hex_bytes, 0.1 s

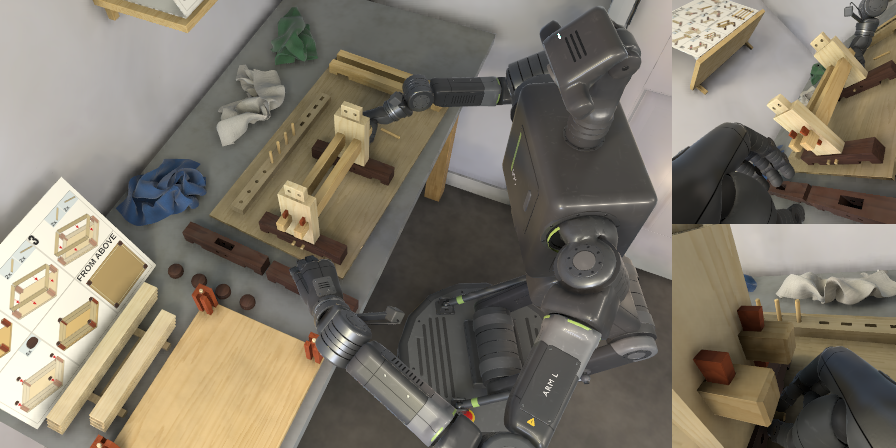R 9 1193 1021, -34 73 -60, -87 0 50, 1, tips 14 36 125, 16 58 126, 7 46 63, -10 43 56, -22 42 51. L -68 1032 547, -24 90 37, 19 42 -89, 26, tips 15 -27 125, 21 -68 126, 4 -67 125, -12 -68 121, -27 -70 109. Base. Camera 1223, -3 83 55, 100 3 0

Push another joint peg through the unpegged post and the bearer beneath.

800800800800800800E558017D37FE7FA82A8008007F78268017FA8207FB7F380C800800800800800800BB0800800800800800800800800800800800800800800800800800800
